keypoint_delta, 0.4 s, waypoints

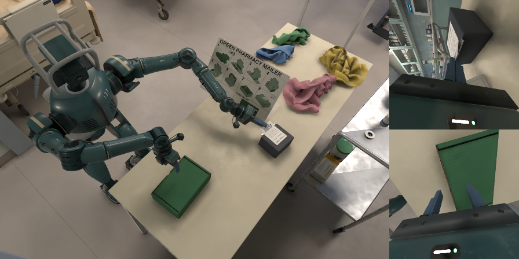R -98 1125 514, 17 98 -13, 76 -21 -61, 58. L 342 1160 748, 88 32 -35, -24 93 27, 0. Base. Camera 1248, 0 85 53, 100 0 0

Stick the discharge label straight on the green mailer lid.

R501500500500501500500501500 L520422477500500500498509502 B500500500
